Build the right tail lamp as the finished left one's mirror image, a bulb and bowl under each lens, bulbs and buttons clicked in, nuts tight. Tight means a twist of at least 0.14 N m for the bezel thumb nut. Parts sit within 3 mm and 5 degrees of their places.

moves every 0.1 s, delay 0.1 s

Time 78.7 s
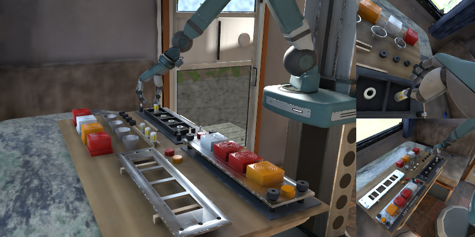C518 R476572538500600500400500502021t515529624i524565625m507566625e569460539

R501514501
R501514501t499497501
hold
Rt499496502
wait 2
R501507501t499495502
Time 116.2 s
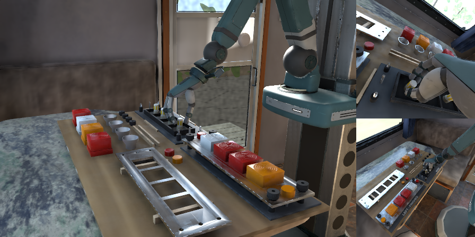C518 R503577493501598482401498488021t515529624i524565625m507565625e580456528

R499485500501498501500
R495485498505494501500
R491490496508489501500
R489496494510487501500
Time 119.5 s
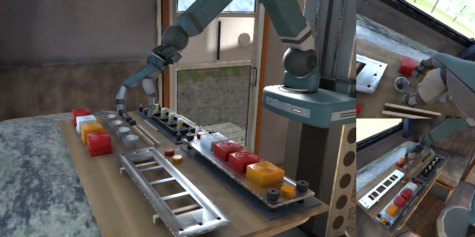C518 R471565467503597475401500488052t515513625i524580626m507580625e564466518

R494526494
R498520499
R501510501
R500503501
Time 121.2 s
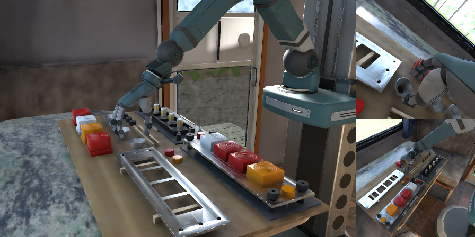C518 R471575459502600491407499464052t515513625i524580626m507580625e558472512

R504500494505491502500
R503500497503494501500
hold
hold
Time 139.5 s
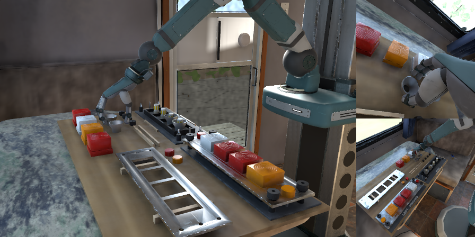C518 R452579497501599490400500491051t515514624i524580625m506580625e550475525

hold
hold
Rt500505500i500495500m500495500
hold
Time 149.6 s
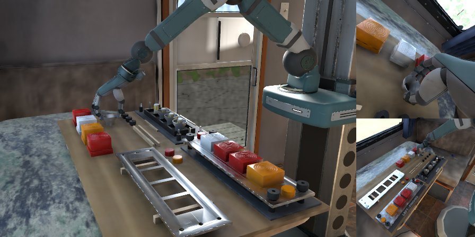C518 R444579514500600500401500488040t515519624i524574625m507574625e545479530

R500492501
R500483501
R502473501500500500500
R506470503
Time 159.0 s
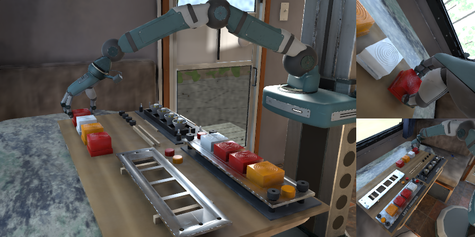C518 R419577516490597522409500458051t515514624i524579625m506579625e532497529

R500474500
R502468500
R510468499
R520473498499500500500
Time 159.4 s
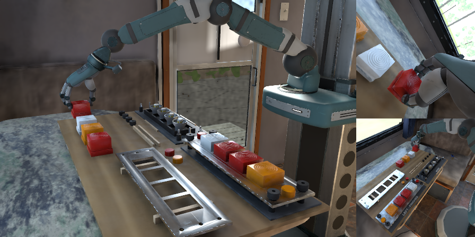C518 R419568516490597522409500458051t515514624i523579625m506579625e534494529

R533482497
R542489497498501500500
R548495496498501500500
R551498496498501500500
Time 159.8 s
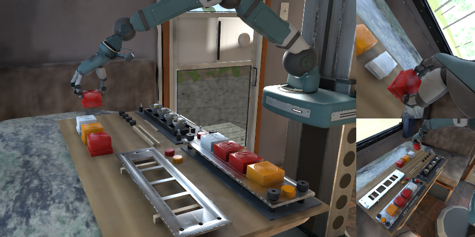C518 R431560514489597521409499458051t515514624i523579625m506579625e545479530

R552500495498500500500
R553500495498500500500
R554500495498500500500
R554500495498500500500
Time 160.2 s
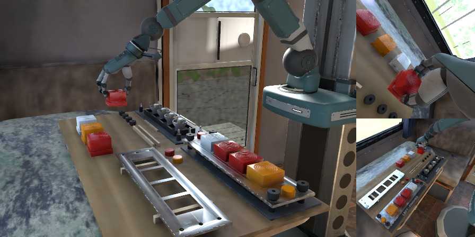C518 R452559513488598518409496459051t515514624i523579625m506579625e560466531

R553500495498500499500
R551501495498500499500
R549502496498500500500
R547503496498500500500
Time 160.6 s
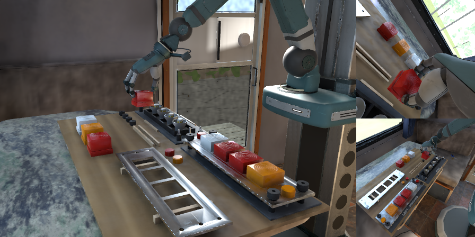C518 R474559511487598515409494459051t515514624i523579625m506579625e576457532

R544506496498499499500
R539510496
R525513497499499499500
R511513498
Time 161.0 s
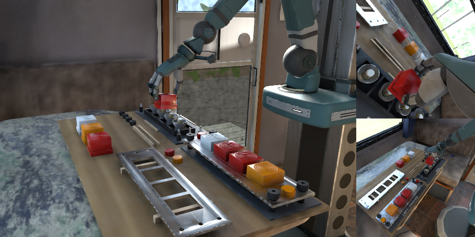C518 R492562510487598512409493458051t515514624i523579625m506579625e588453534

R503509499
hold
hold
hold
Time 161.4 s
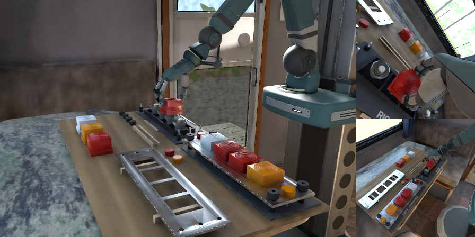C518 R496565509487598512410493458051t515514624i523579625m506579625e588453533

R499504499
R500508499500500501500
R499511499
R500511499
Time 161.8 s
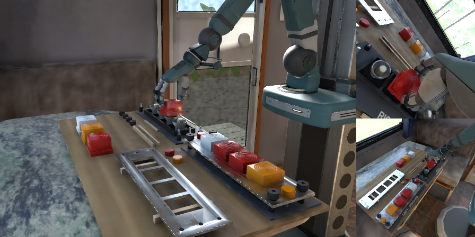C518 R495566509487598512410493458051t515514624i523579625m506579625e587454533

R500509499
R500507500
R500504502
R501501503
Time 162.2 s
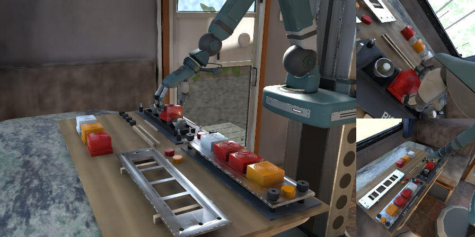C518 R495571509486598512410492458051t515514624i523579625m506579625e584455532

R501500502
hold
R500503500
R499505499500500499500
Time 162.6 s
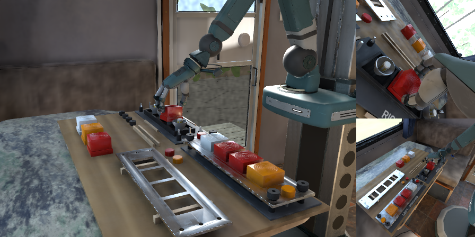C518 R495571509486598512410492458051t515514624i523579625m506579625e584455532

R498506498501500497500
R498506497501499495500
R499506497501499495500
R499505497
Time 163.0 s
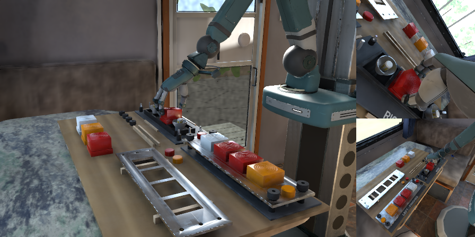C518 R495574509490599513410496457051t515514624i523579625m506579626e581456532

R499503498500500498500
hold
hold
Rt499504500i501498500
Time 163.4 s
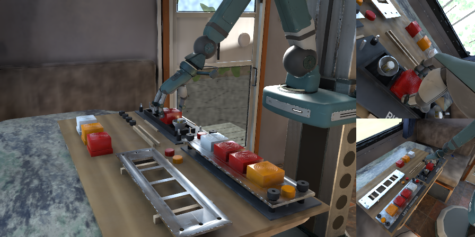C518 R495575508493599513410500457051t516514624i523579625m506579625e579456531

Rt500501500i500499500m500499500
Rt500499500i500501500m500501500
Rt500497500i499504500m500504500
Rt500495500i500506500m500506500
Rt500494500i500506500m500507500
Rt500496500m500504500
hold
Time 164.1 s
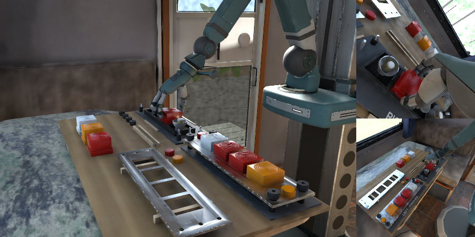C518 R495575508493599513410500457061t515509624i523585626m506585625e579456531

R500499500
R500491500
R499482500
R495474499
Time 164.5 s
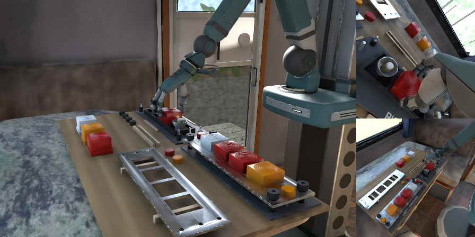C518 R495573508493599513410500457064t515507624i524586625m506586625e580456531

R487471498
R472477495
R459486493
R449495491501500500500
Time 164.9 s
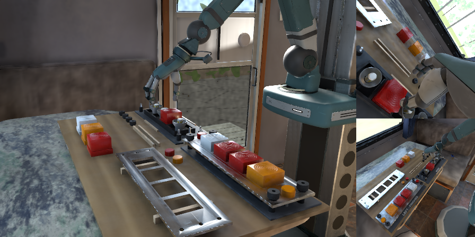C518 R487563506493599514410500457065t515507624i524586625m506586625e583455532

R445498491
R443500490
R443500490
R443500490
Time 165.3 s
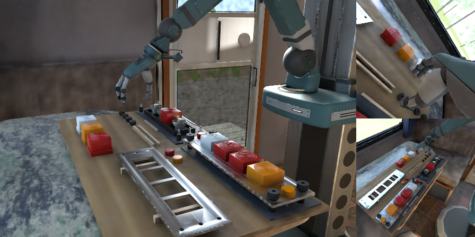C518 R465562502494599514410501457065t515507624i524586625m506586625e568462528

R444500490
R446503490500500501500
R449505491
R454510492
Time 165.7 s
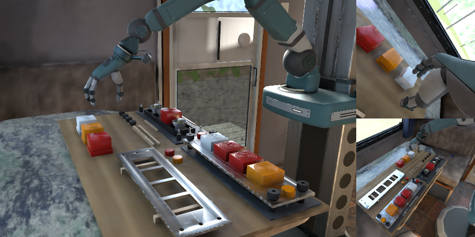C518 R442562498494599515410501457065t515507624i524586625m506586625e551474525

R460515493
R475519496
R489518498
R498511500
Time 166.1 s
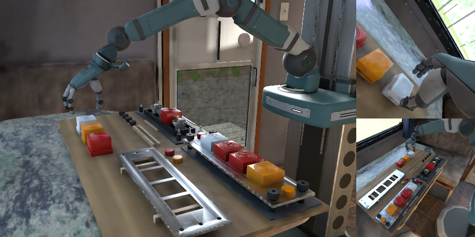C518 R428569496494599515410501457065t515507624i524586625m506586625e539488522

hold
hold
hold
hold
R500502500
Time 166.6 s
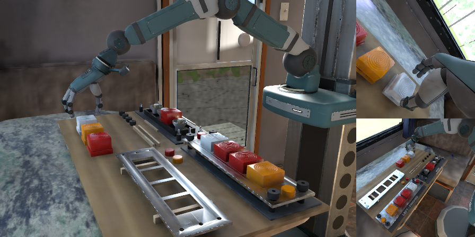C518 R428570496493599515410500457065t515507624i524586625m506586625e538490522

R501507500
R501513500
R500514500
R500512500
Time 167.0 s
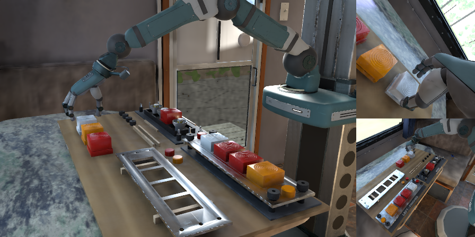C518 R428574495493599515410500457065t515507624i524586625m506586625e538490522

R500508500
R500505500
hold
hold
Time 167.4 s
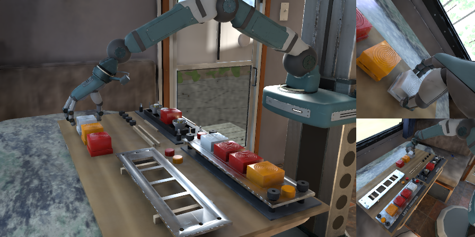C518 R428577495493599515410500457065t515507624i524586625m506586625e537492522

Rt500506500i500495500m500495500
hold
Rm500495500
Rt500505500i500495500m500495500
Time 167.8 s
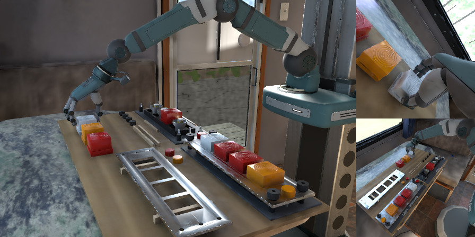C518 R428577495493599515410500457056t515511624i524582625m506582626e537492522

Rt500504500i500495500m500495500
Rt500504500i500495500m500495500
Rt500502500i500499500m500499500
Rt500506499m500498499
hold
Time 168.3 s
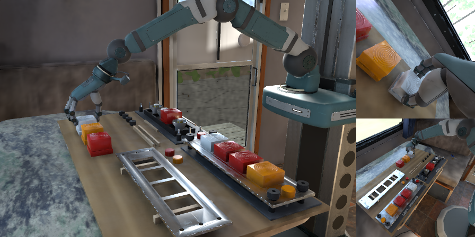C518 R428577495493599515410500457051t515512625i524579626m506579626e537492522

Ri500497499m500497499
hold
hold
R500501501497504499500
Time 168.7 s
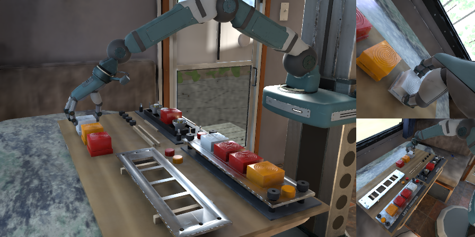C518 R428577495493599515410500457051t515513624i524579625m506579625e537492522

R499502501494509498500
R499502502493511497500
R499501501493510497500
R500501501496506498500
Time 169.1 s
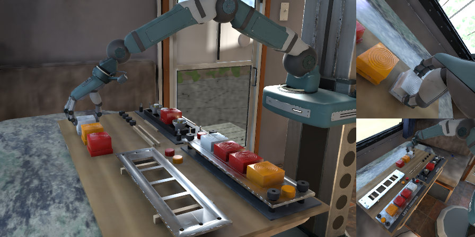C518 R428577496496599510406500465051t515513624i524579625m506579625e536493522

R500500500
R500492500t502506500
R500483500
R500471500
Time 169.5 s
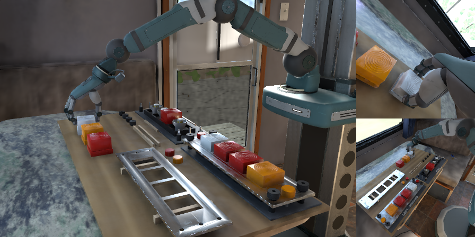C518 R428577496499600505404501471051t515513624i524579625m506579625e536492522

R502465500
R512466499
R526473499499500501500
R540482499499499501500
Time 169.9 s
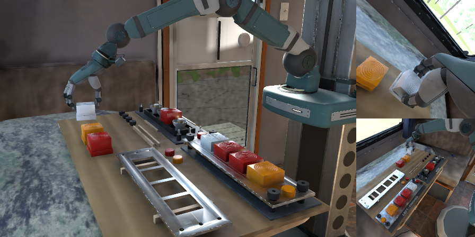C518 R430564496499600505404500471051t516513624i524579625m506579625e540486523

R548490499500498501500
R554496498500498501500
R557499498500498501500
R559500498500497501500
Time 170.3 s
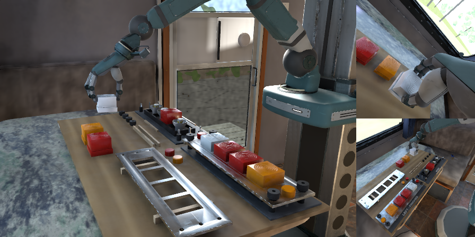C518 R448559495496600504405497469051t516513624i524579625m506579625e555471525

R559500498500497501500
R558500498499497500500
R557500497499497500500
R556502497500496500500
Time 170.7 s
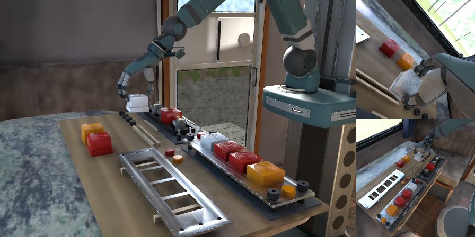C518 R472559495493600503406495466051t516513624i524579625m506579625e572459528

R554503497500496501500
R549506498499496500500
R544509498499497500500
R529513498
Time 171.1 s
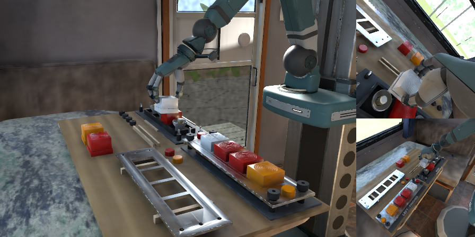C518 R494560494491600502408493461051t516513624i524579625m506579625e588454531

R515514498500498500500
R505510498
hold
R500500500500500499500
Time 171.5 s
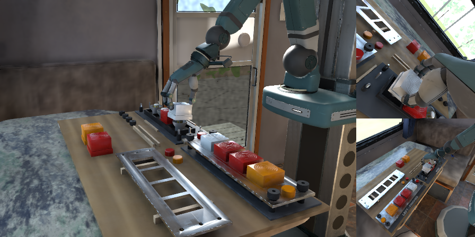C518 R502565494491600502409492458051t516513624i524579625m506579625e591453531

Rt499506500
hold
R500500500
R499504499
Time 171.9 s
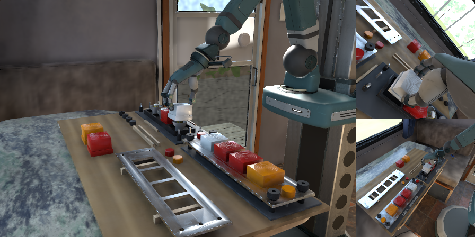C518 R503565494492600502409493458051t515513624i524579625m506579625e590453531

R499508499501499499500
R499511499
R500512499
R500510499
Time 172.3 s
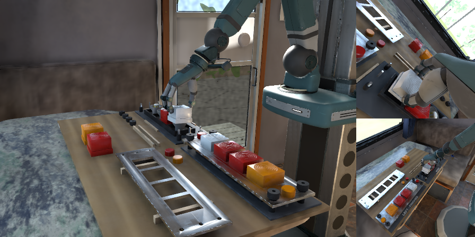C518 R502568494493600503410494458051t515513625i524579625m506579625e588454530

R500506500
R501503502
R502502503
hold
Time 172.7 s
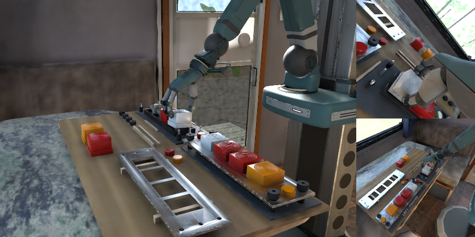C518 R502571494493600503410494457051t515513625i524579625m506579625e585454529

R500501501
R499502500
R499504499501499499500
R498505498501499497500
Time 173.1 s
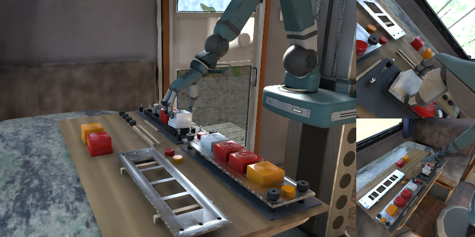C518 R503572494492600503410494458050t515514625i524579625m506579625e585454529

R498506497502500496500t501506499i499498500
R498506497501500496500
R499505498501500497500
R499502499501500498500
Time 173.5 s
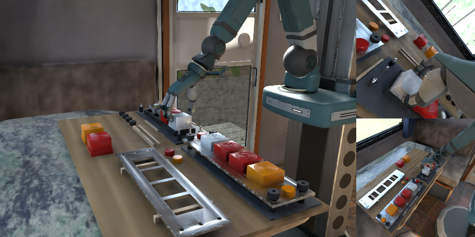C518 R502574493497600505410499457051t515514624i523579625m506579625e582456528

R500501500
hold
hold
Rt500504500i500498500m500498500
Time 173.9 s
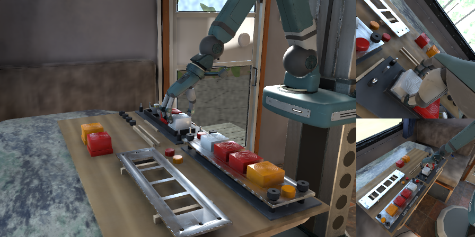C518 R502575493499600505410501457051t516514624i523579625m506579625e581456528

Rt500501500i500499500m500499500
Rt500499500i500501500m500501500
Rt500497500i500503500m500503500
Rt500495500i500506500m500505500
Rt500494500i500506500m500506500
Rt500496500
hold
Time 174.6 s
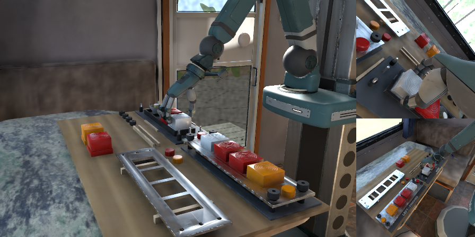C518 R502575493499600505410501457060t515509624i523585625m507584625e581456528

R500499500
R500492500
R499483500
R493476498
